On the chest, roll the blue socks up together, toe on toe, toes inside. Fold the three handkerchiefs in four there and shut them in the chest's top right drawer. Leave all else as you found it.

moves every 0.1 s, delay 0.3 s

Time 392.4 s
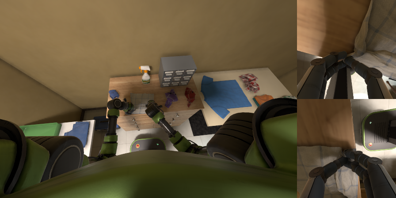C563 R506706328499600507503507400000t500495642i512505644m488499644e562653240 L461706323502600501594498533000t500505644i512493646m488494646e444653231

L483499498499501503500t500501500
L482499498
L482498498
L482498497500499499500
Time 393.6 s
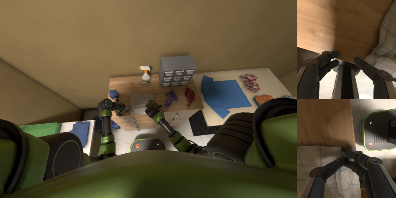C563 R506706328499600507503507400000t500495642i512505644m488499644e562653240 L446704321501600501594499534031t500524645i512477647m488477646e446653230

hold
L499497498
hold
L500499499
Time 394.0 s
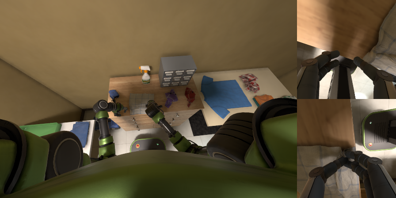C563 R506706328499600507503507400000t500495642i512505644m488499644e562653240 L443700320507600503592492539031t500524645i512477647m488477646e447653229

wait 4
L501499499
hold
hold
R501500496498500500500t500510495i500493497m500492496 L503499499499497501500t500508500i500492500m500492500
R501501494495500500500t500495501i500507501m500509501 L505498499499495502500t500510500i500490500m500490500
R501502493494500500500t500477503i500522502m500525502 L507498499498493503500
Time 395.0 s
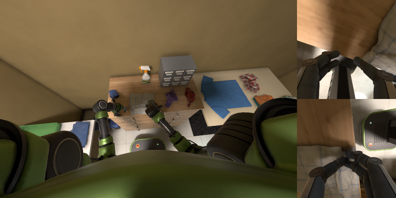C563 R506706328499600507503507400000t500495642i512505644m488499644e562653240 L443700320508600503592492539031t500524645i512477647m488477646e447653229

R501503494493500499500t500471504i500527503m500531502 L508497499498492504500
R501503495493500499500t500477502m500526501 L508498499497491505500
R501503496493500500500i500511500 L509498499496491505500
R501502495494500500500 L510498499496490505500
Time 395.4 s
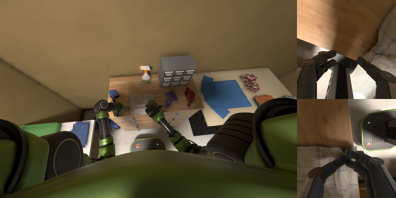C563 R506707326499600503503503400004t500489643i512512645m488507645e561653240 L444699320506600502590494543047t500533645i512468647m488469647e447653228

R500501495 L511498499497490506500
R500500495 L512498499497489506500
R500500494499500500500 L512499499497489506500
R501500494499500500500 L512499499496489506500
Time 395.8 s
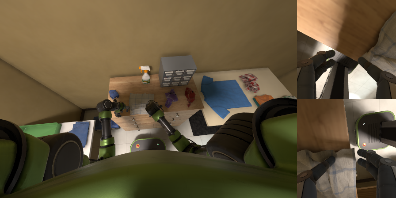C563 R506708325500600496503496400049t500466645i512532647m488532646e560653242 L447699320500600499585500552050t500534645i512467647m488467647e446653227

R501500495 L513499500496490505500
R501500495499500500500t500501500 L513500500497490505500
R500500495 L514502500497489504500
R500500494499500500500 L514505499497489504500
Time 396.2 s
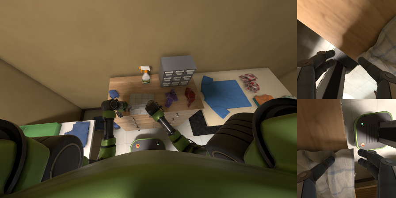C563 R506708324500600494503494400051t500465645i512533646m488533646e560653241 L450699319494600494578508562050t500534645i512467647m488467647e444653226

R500500494498500500500 L514509499498489503500
R501500495t500502500 L512512499498491502500
R501500495t500502501 L508515499499493501500
L504516499499495501500
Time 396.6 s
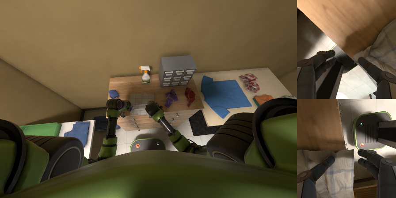C563 R506708322500600493503493400051t500465645i512533646m488533646e560653241 L454699320490599490570514570050t500534645i512467647m488467647e443653228

R500500497499500500500 L502517499
L501513499
hold
hold
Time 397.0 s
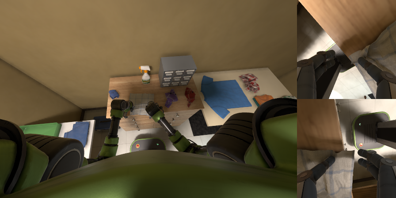C563 R506707321500600492503492400050t500466646i512533646m488533646e561653241 L457704320489598487563517575050t500534645i512467647m488467647e442653228

hold
Rt500502499
hold
Rt500501499
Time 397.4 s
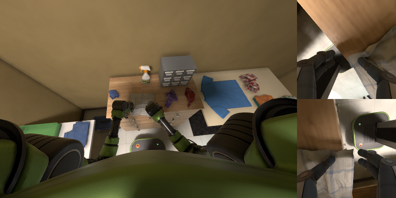C563 R506707321500600492503492400050t500466646i512533646m488533646e561653241 L458707320489598487562517576050t500534645i512467647m488467647e442653228

R500501499
hold
Lt500501501
Rt500499500
R500501499
Rt500499501 L499501498
Lt500502500
Rt500498501
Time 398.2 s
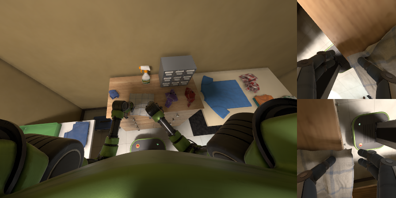C563 R506708321500600492503492400049t500467645i512533646m488533646e561653241 L458706320489599487562517576050t500534646i512467647m488467647e442653228

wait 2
L502497500
L504493501498500501500
Rt500497501 L506490503
L506489505497500502500t500499500
L506491507
L506494510
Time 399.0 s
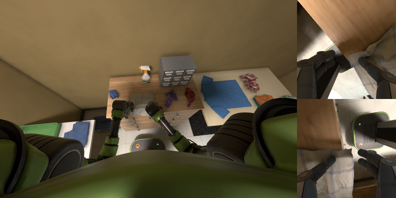C563 R506707321500600492503492400049t500467645i512533646m488533646e561653241 L458706320488598486562518576051t500535646i512467647m488467647e442653229

L505497513
Rt500496500 L504499516
L504501515
L502502514
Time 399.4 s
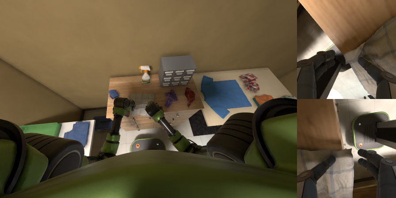C563 R506707321500600492503492400049t500467646i512533646m488533646e561653241 L460703322487598484562521576050t500534646i512467647m488467647e442653233

L498505509
Rt500496501 L494508505
L491507500
L490505496
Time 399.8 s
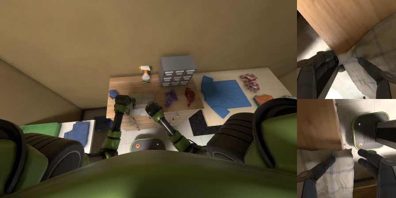C563 R506707321500600492503492400049t500466645i512533646m488533646e561653241 L461703326487598484562521576050t500534646i512467647m488467647e443654238

L490502491
L491501487
Rt500496501 L491500484
L491500482
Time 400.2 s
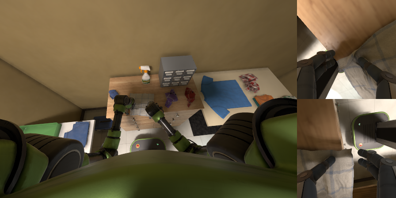C563 R506707321500600492503492400050t500466645i512533646m488533646e561653241 L458706327487598484562521576050t500534646i512467647m488467647e443654238

Rt500495501 L490499483
L490500483
L491500485
L491500486
